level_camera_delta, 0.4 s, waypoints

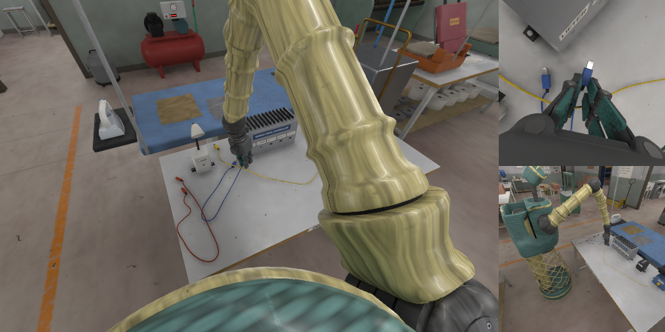R -15 675 659, 17 98 9, 79 -9 -61, 13. Base. Head -26 47. Camera 738, 0 73 68, 100 0 0

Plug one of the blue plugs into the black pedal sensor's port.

R626489510485456470488 B500500500
